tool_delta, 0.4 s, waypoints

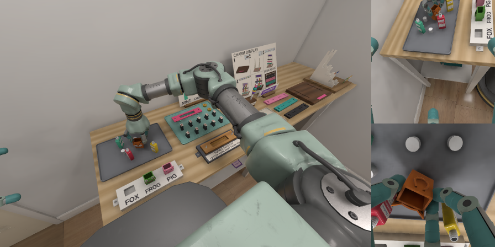R -195 521 399, 0 100 0, 100 0 7, 23, tips 0 -47 146, 6 1 147, -6 1 147. L -459 364 140, 52 57 63, 84 -21 -50, 142, tips 0 82 147, 71 -41 147, -71 -41 147. Base. Camera 577, 0 72 70, 100 0 0

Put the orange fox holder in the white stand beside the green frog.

R438496422500500481502t500512498i483492489m516493490 L500500499 B500500500
